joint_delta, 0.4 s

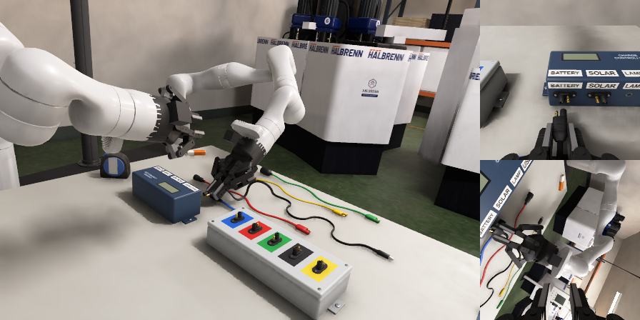R joints -27 53 -31 69 -47 85 49, 603 -164 213, -12 95 -28, -45 20 87, 22. L joints -14 73 -66 75 10 42 76, 593 -56 39, -9 -81 -58, -99 12 -1, 15. Camera 1032 -620 383, -53 77 -35, 80 59 9

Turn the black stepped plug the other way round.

L499500500500500500500485
